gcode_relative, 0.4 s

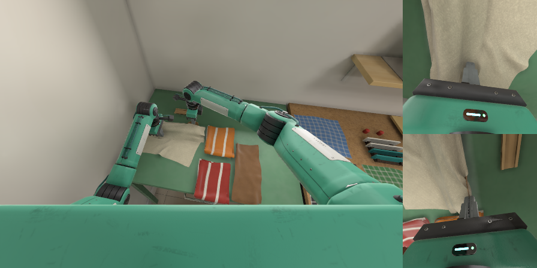R 669 43 846, 1 3 -100, 98 -18 0, 1. L 617 223 795, 7 -9 -99, -98 18 -8, 0. Base. Head 0 55. Camera 128 1 1504, 57 0 -82, 0 -100 0

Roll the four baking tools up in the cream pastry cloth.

T1 G91 G1 X1.2 Y-10.1 Z1.6 A0.0 B0.0 C0.0 S0.0
